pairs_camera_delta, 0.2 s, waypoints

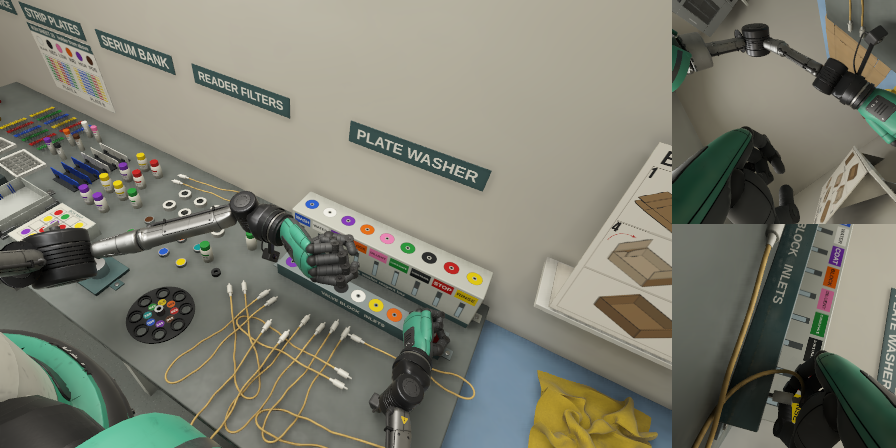R 224 216 786, 83 3 56, -34 -77 55, 0, tips 17 41 105, 19 50 107, 7 46 61, -10 43 56, -22 42 51. L 41 54 621, 100 -5 1, -4 -71 70, 6, tips 17 -32 106, 18 -62 108, 6 -44 74, -10 -40 66, -21 -39 59. Base. Camera 754, 7 -71 -70

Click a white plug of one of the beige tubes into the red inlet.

R: position x=+2 y=+8 z=+7 rotation rx=-0.7 ry=-0.9 rz=+0.8 thumb thumb_x=+3 thumb_y=+17 thumb_z=-11 index index_x=+4 index_y=-16 index_z=-13 middle middle_x=+0 middle_y=-1 middle_z=+2 ring ring_x=+0 ring_y=+0 ring_z=+0 little little_x=+1 little_y=-1 little_z=+0 | L: position x=+2 y=+0 z=+2 rotation rx=-0.1 ry=-0.1 rz=+0.1 grip=-1 thumb thumb_x=+0 thumb_y=+0 thumb_z=+0 index index_x=+0 index_y=+0 index_z=+0 middle middle_x=-1 middle_y=+0 middle_z=+0 ring ring_x=+0 ring_y=+0 ring_z=+0 little little_x=+0 little_y=+0 little_z=+0 | base forward=+0 left=+0 turn_left=+0.0
